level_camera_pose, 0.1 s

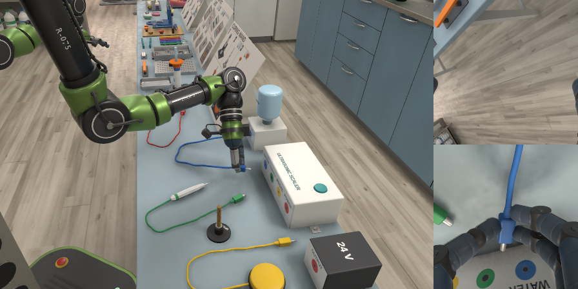R 66 612 749, 16 99 -1, 7 0 100, 8, tips 0 -13 144, 12 12 146, -12 13 147. L -482 515 1294, 21 83 52, -40 56 -73, 126, tips 0 75 145, 12 -74 147, -12 -74 147. Base. Camera 664, 1 58 81, 100 -1 0
R516653437516599499507500600008t500500500i500500500m500500500 L379629573521583552460556427126t500500500i500500500m500500500 B500500500

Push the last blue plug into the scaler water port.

R518653437516599502488500599000t500518492i500487494m500484493
